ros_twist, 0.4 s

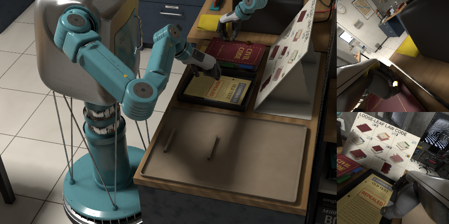R 436 -21 103, 2 33 -94, 100 -6 0, 37, tips 15 11 124, 15 82 126, 6 43 74. L 437 328 46, 0 0 -100, 97 -22 0, 11, tips 15 -35 124, 24 -61 126, 7 -61 125. Base. Camera 806 -1446 1143, -27 73 -63, 95 30 -5

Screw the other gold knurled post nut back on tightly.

right_twist: {linear: {x: 0.000, y: 0.000, z: 0.000}, angular: {x: 0.00, y: 0.00, z: 0.00}}
right_gripper: {position: 0.037}
right_thumb: {thumb_x: 0.000, thumb_y: 0.000, thumb_z: 0.000}
right_index: {index_x: 0.000, index_y: 0.000, index_z: 0.000}
right_middle: {middle_x: 0.000, middle_y: 0.000, middle_z: 0.000}
left_twist: {linear: {x: -0.001, y: 0.002, z: -0.001}, angular: {x: 0.02, y: 0.02, z: 2.07}}
left_gripper: {position: 0.015}
left_thumb: {thumb_x: 0.001, thumb_y: 0.013, thumb_z: 0.001}
left_index: {index_x: 0.000, index_y: -0.008, index_z: 0.000}
left_middle: {middle_x: 0.000, middle_y: -0.008, middle_z: 0.001}
cmd_vel: {linear: {x: 0.000, y: 0.000}, angular: {z: 0.000}}
